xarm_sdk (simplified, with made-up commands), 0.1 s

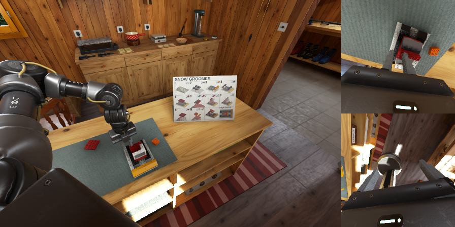R 460 -305 381, 0 0 -100, 0 -100 0, 110. L 386 419 113, 0 0 -100, 89 -46 0, 24. Base. Head 28 42. Camera 125 39 690, 66 35 -67, 47 -88 0
right.set_servo_cartesian([460.1, -305.3, 380.9, -180.0, 0.1, 0.0])
right.set_gripper_position(850)
left.set_servo_cartesian([385.6, 419.3, 113.5, 179.9, -0.1, 62.4])
left.set_gripper_position(188)
base.move(0.0, 0.0, 0.0)
head.move(28.0, 41.9)

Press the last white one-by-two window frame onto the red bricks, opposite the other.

right.set_servo_cartesian([459.6, -305.4, 380.8, -180.0, 0.0, 0.0])
left.set_servo_cartesian([342.1, 479.4, 113.4, 179.9, -0.1, 67.5])
head.move(27.8, 42.0)
